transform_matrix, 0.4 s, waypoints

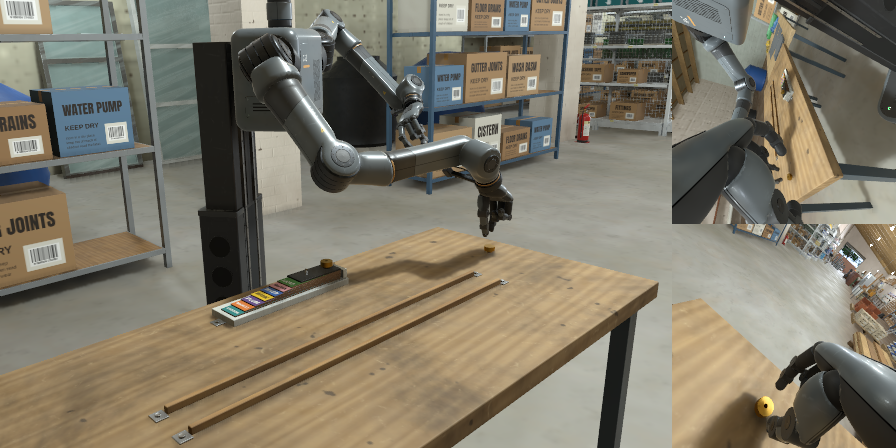R 595 -40 66, -2 -2 -100, 48 88 -3, 19, tips 16 22 123, 26 71 125, 6 44 75, -13 41 66. L 385 301 218, 47 -26 -84, 35 93 -9, 36, tips 17 -10 113, 27 -82 114, 6 -44 74, -13 -40 66. Base. Camera 531 -1569 525, -21 94 -28, 98 21 -2
right matrix: -0.876 0.483 -0.015 0.595 0.483 0.876 -0.021 -0.040 0.003 -0.026 -1.000 0.066; gripper: 0.019; thumb: 0.016 0.022 0.123; index: 0.026 0.071 0.125; middle: 0.006 0.044 0.075; ring: -0.013 0.041 0.066
left matrix: -0.811 0.345 0.471 0.385 0.248 0.934 -0.258 0.301 -0.529 -0.092 -0.843 0.218; gripper: 0.036; thumb: 0.017 -0.010 0.113; index: 0.027 -0.082 0.114; middle: 0.006 -0.044 0.074; ring: -0.013 -0.040 0.066
base: 0.000 0.000 0.000

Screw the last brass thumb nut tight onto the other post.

right matrix: -0.869 0.496 -0.007 0.603 0.496 0.868 -0.018 -0.035 -0.003 -0.019 -1.000 0.046; thumb: 0.015 0.022 0.123; middle: 0.006 0.043 0.075
left matrix: -0.811 0.346 0.472 0.384 0.248 0.934 -0.258 0.301 -0.530 -0.093 -0.843 0.218; gripper: 0.037; middle: 0.006 -0.044 0.075; ring: -0.013 -0.041 0.066
